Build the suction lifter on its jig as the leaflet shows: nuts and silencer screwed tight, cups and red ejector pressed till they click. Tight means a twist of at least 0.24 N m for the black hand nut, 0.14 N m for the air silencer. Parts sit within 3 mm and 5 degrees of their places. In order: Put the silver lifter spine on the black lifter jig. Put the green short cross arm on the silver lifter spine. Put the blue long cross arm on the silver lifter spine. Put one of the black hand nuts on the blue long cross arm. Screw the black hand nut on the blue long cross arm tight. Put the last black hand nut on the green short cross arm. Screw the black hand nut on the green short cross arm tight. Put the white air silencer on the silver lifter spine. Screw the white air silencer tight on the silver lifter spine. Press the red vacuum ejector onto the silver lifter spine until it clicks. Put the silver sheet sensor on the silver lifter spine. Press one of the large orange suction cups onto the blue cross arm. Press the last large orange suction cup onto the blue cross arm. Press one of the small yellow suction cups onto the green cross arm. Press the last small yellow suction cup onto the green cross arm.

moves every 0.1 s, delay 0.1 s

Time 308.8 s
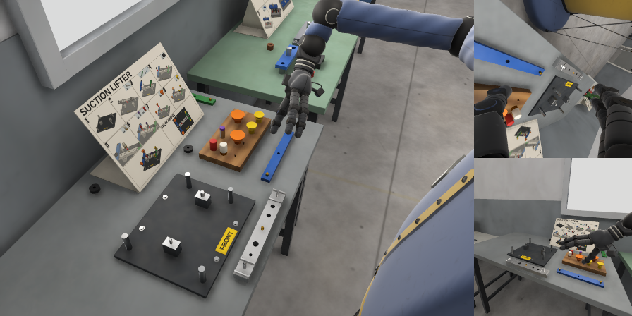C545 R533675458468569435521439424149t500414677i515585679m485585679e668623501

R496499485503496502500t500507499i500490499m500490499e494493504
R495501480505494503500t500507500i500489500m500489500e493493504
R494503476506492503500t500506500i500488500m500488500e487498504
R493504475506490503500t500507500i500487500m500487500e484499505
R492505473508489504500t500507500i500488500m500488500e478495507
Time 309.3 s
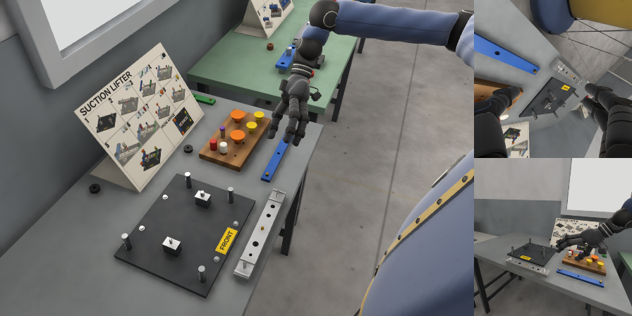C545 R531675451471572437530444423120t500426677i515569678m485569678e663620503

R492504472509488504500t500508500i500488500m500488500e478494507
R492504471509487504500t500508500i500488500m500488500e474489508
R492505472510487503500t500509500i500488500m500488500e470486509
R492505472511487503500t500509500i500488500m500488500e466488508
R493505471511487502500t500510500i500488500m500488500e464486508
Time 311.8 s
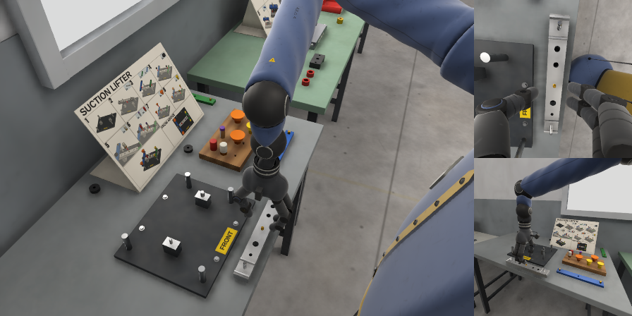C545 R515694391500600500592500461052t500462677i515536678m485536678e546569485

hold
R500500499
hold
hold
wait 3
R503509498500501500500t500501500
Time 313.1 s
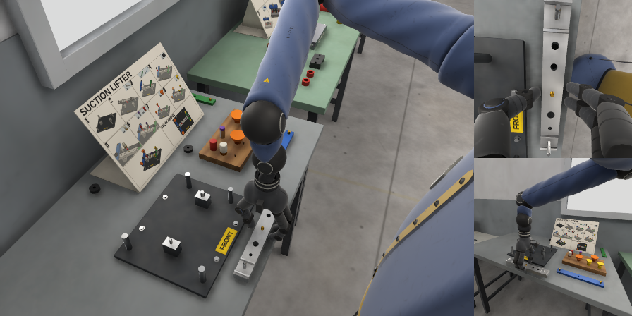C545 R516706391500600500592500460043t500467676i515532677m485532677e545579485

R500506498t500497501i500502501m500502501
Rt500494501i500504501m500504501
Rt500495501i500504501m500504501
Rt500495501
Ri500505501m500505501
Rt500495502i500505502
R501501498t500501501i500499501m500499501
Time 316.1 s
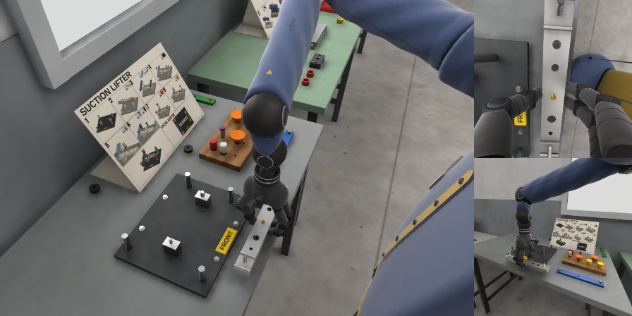C545 R515700391500600500592500460034t500472676i515528678m485528678e546574485

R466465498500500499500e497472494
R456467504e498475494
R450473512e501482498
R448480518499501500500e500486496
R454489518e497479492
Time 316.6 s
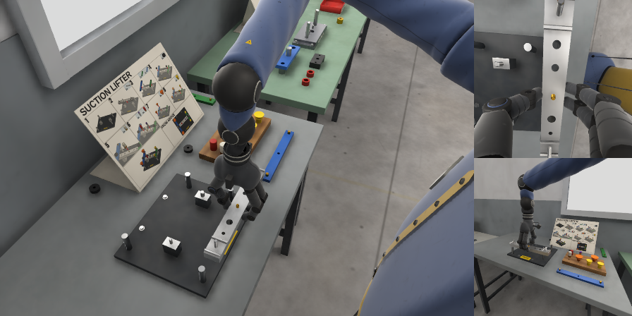C545 R495682393501600500592499460034t500472676i515528678m485528678e543561481

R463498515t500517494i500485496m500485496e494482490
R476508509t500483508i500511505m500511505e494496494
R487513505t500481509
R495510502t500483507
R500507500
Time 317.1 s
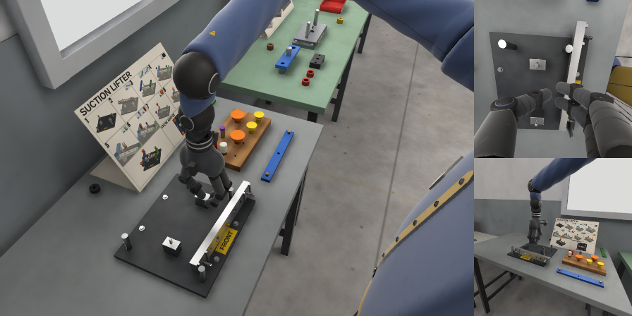C545 R477683400501600499591498460015t500481674i515518677m485518677e540555477

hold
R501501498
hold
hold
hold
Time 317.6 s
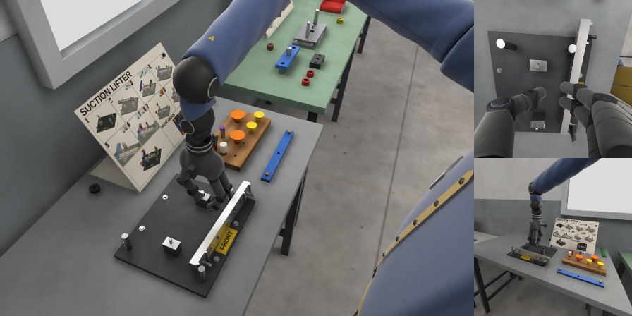C545 R477685400501600499591499460025t500475676i515523678m485523678e540557477

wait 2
R506499495t500496500i500504500m500504500
R513499491500501500500
R520500487501503500500
R523501486501503500500
R519503488500502500500
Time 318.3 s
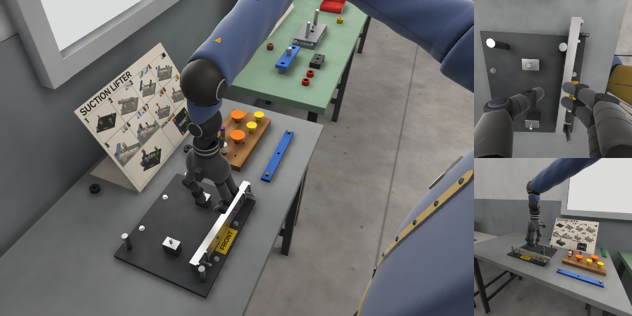C545 R482685397500600499591499458032t500472677i515526678m485526678e540557478

R513505491500502500500
R507506494e498503499
R502504497e499502500
R500502498
hold
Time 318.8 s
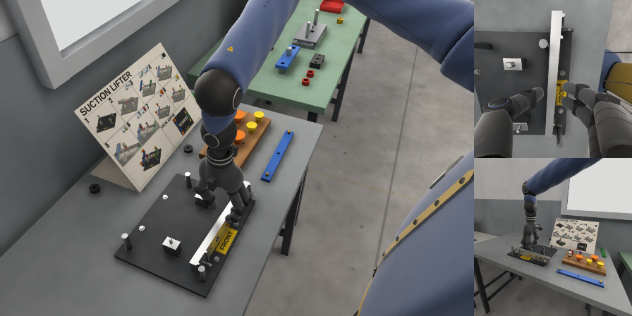C545 R489688394500600500589500455033t500471677i515527678m485527678e539559478

hold
hold
hold
R500507499t500502500i500499500m500499500
R500515499501501500500t500507498i500495499m500495499
R499517498t500502500i500498500m500498500
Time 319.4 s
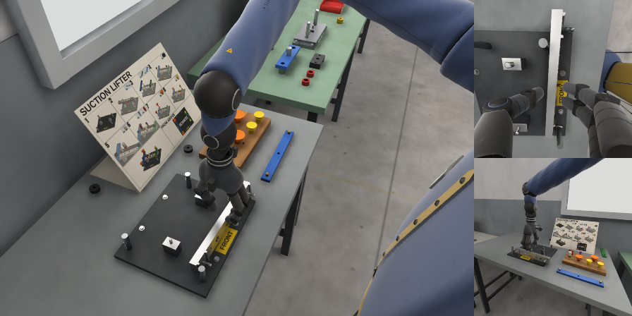C545 R489690394500600500589500455033t500472677i515527678m485527678e539560478

R500515498t500508497i500493498m500493498
R501513499t500501500i500499500m500499500
R501509499t500505499i500496499m500496499
R501504499t500496502i500503501m500503501
Rt500496502
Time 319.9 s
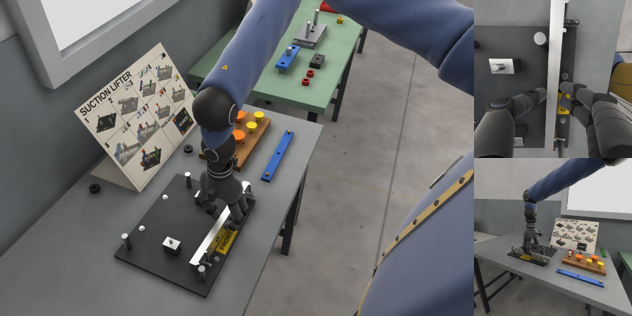C545 R488698394500600500589500454021t500478675i515522677m485522677e537567477

R500499498t500495502i500503501m500503501
Rt500499501i500497501m500497501
hold
Rt500501499i500495500m500495500
Rt500502500i500498500m500498500
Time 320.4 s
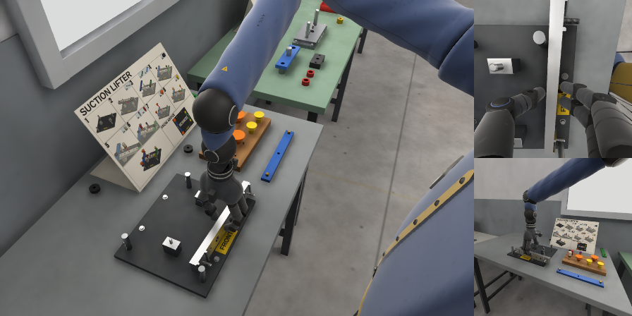C545 R488699394500600500589500454025t500474677i515522678m485522678e537567477

Rt500508497i500496498m500495498
Rt500504500i500497500m500497500
Rt500505500
Rt500507497i500495498m500494498
Rt500516493i500488495m500487495
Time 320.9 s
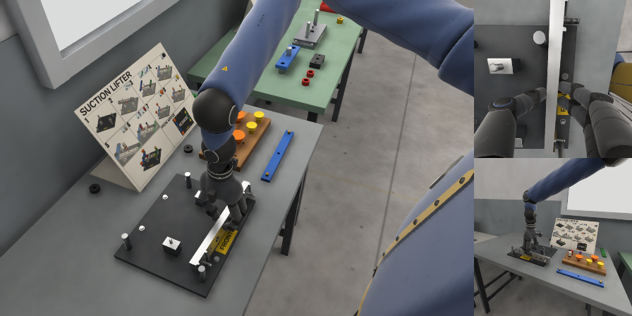C545 R488699394500600500589500454017t500478677i515518678m485518678e537567477

Rt500519491i500485493m500484493
Rt500517493i500487495m500486495
Rt500518493i500486495m500485494
hold
R500499499
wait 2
R500496499
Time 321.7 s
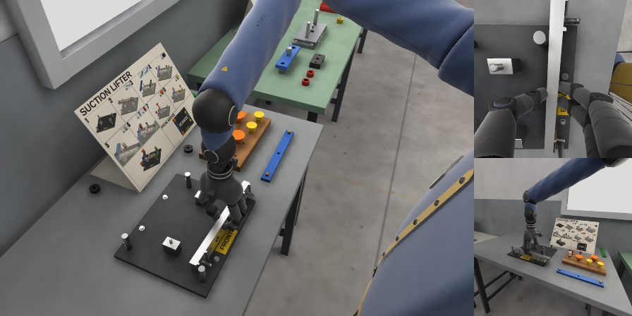C545 R488699394500600500589500454015t500480676i515517677m485517677e537567477

R500491499
R500484498t500516494m500486495
R501478498e506482502
R501478499e505484500
Rt500515494i500487495m500486495e504494502
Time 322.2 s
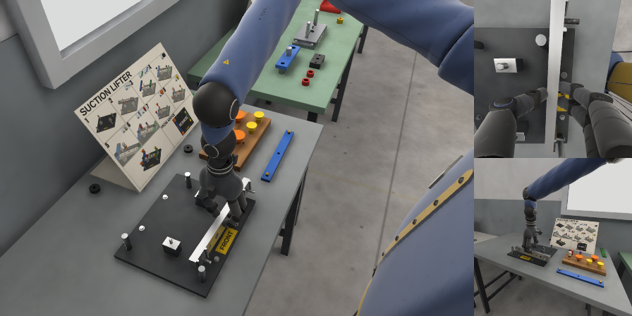C545 R489694394500600500589500454015t500480676i515517678m485517678e538563477

R500495498500500500500i500488495m500487495
Rt500514494
Ri500488496m500488495
R500494499t500513495i500489496
R500488499
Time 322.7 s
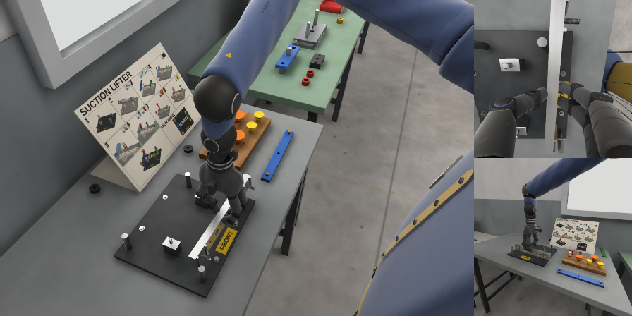C545 R489691394500600500589500454015t500480676i515517678m485517678e538561477

R499478498
R498466496499501500500
R493459491498503500500e508477500
R486458484496506499500e504479497
R477465474493510498500e497491495
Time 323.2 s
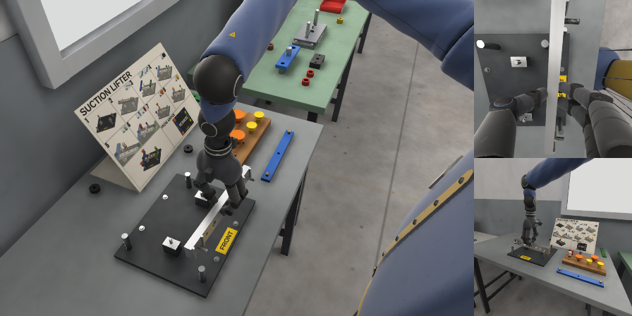C545 R488680393500600499588500453015t500480676i515517678m485517678e541553477

R467476466490514498500e490504493
R462487461488516497500e485517493
R460493458487517496500e482526492
R461497458487518496500e482532493
R461498458486519495500e483535493
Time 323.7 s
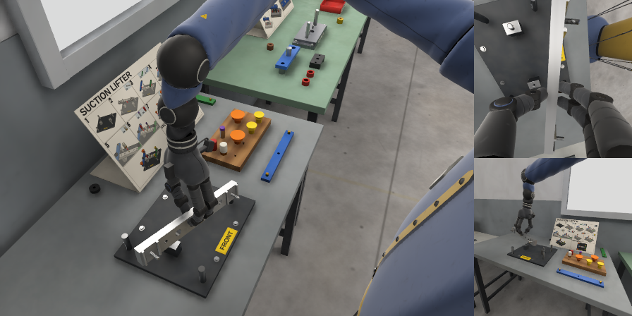C545 R470667373502598480572484433015t500480676i515517678m485517678e534556472

R461498458485519494500e483537491
R461499458485519493500e483541490
R462504459485518492500e483544488
R463511460486517491500e482547485
R467522465486516491500e486553487
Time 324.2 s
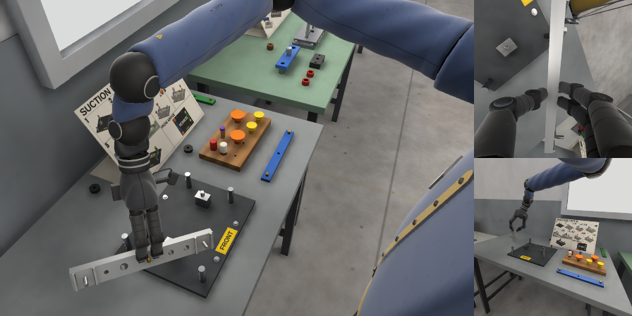C545 R450667352504590456545459420015t500480676i515517678m485517678e523576465

R475533473487515491500
R484541483489514491500
R493543491490511493500
R498540497492508495500
R500531499495505496500
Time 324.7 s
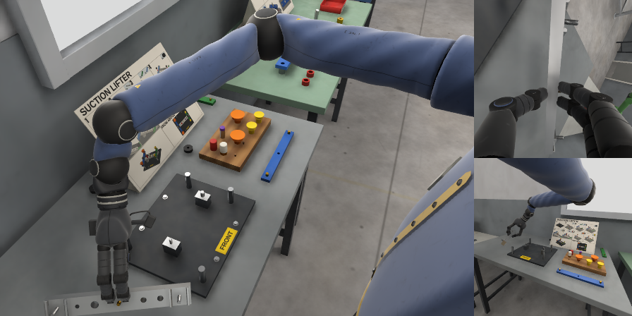C545 R436687337505576435510435425015t500480676i515517678m485517678e519604459

R501520499498503498500
R501511499499502500500e502509500
R501505499e501504500
R501501500e500502500
R501500500e500501500
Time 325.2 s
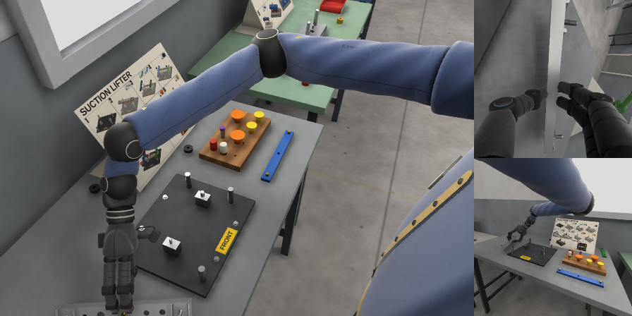C545 R435698337504572431504431428015t500479676i515517678m485517678e521614459

hold
R500501499
R500505499
R501507499
R501506499
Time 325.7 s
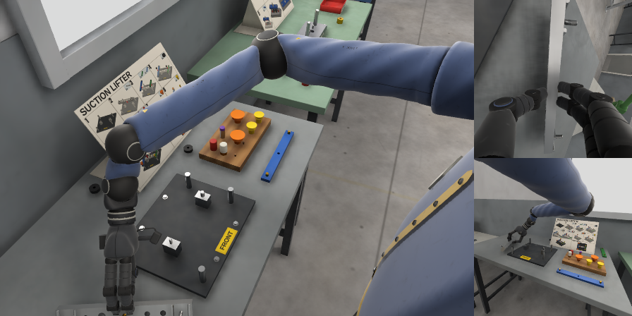C545 R436699337504572431504431428015t500479676i515517678m485517678e521615459

R500505499
R500503499
R500501499
hold
hold
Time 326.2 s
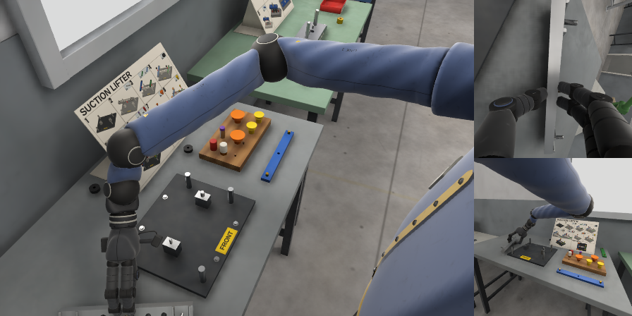C545 R436703337503572431504431428015t500480676i515517678m485517678e521617458

hold
R501502498t500507498i500495498m500495498
R501501498t500499500i500500501m500499500
R500500498t500498500i500501500m500501500
R500499497t500499500
R501498499t500499500i500502500m500502500
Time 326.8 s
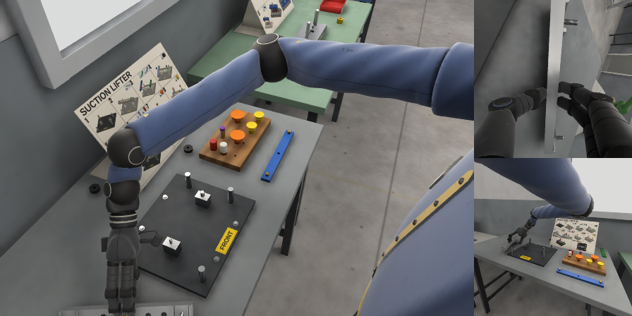C545 R436703337503572431504430428018t500478676i515518678m485517678e521617458

R501498501t500498500i500503500m500503500
R500499503t500495500i500507500m500507500
R500499505t500495500
R500498506t500496499
R500498506
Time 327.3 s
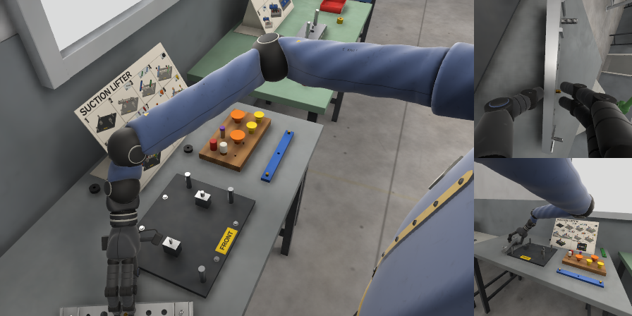C545 R436703338503572431504431428030t500471677i515523678m485523678e522617459

R500498505
R500497505t500503500
R500494505503500500500
R500491504507500500500t500496500i500507500m500507500
R500486502515500500500t500490500i500511500m500511500
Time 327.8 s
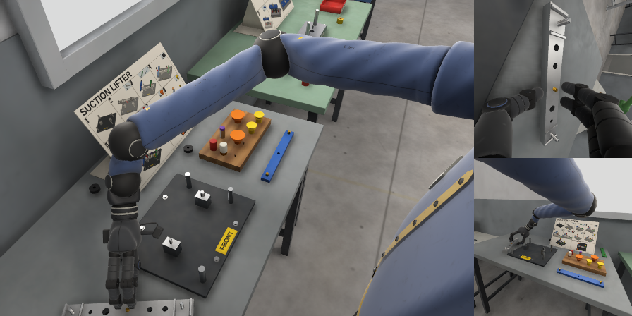C545 R435701342503573432504432427031t500472676i515525678m485525678e523615461

R500482500524500501500i500510500
R500479497530499501500m500506500e464432462
R500479495533499501500
R500480495532500501500e462448442
R501484496527500501500e469457441
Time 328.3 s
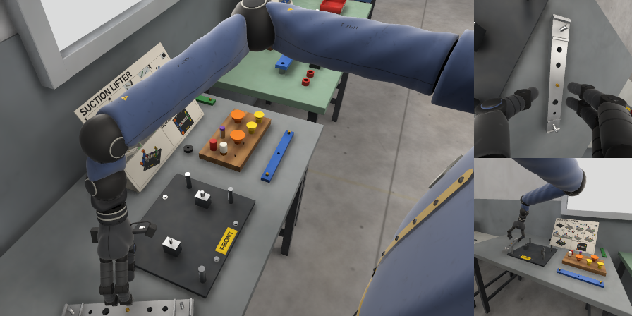C545 R435693344502595469505469405052t500462676i515536678m485536678e508587446

R501488497520500501500e478457451
R500492498512500500500e487468466
R500495499506500500500e493480479
Re497485488
hold
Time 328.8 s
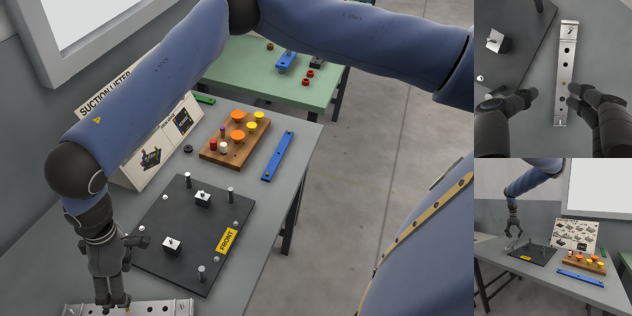C545 R435688344500600499505499400052t500462676i515536678m485536678e499568425

R502499500501500500500
hold
hold
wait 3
R501499500
hold
